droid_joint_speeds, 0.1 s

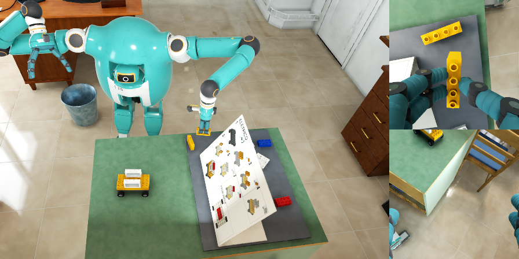R joints 45 84 32 141 -68 101 -69, 306 -260 1193, 57 29 -77, 68 -69 25, 126, tips 0 -75 146, 12 74 147, -12 74 147. L joints 66 105 -56 126 -79 79 -142, 342 379 971, 1 0 -100, -100 4 -1, 9, tips 0 13 145, 12 -14 146, -12 -13 146. Torso joints 468. Base. Camera 1227 301 1964, -66 3 -75, -4 100 8

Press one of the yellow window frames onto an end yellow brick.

[0.00, 0.00, 0.00, 0.00, 0.00, 0.00, 0.00, 0.00, 0.000, 0.000, 0.000, 0.000, 0.000, 0.000, 0.000, 0.000, 0.000, 0.00, 0.00, 0.00, 0.00, 0.00, 0.00, 0.00, 1.00, 0.000, 0.000, 0.000, 0.000, 0.000, 0.000, 0.000, 0.000, 0.000, 0.000, 0.000, 0.000, 0.00]
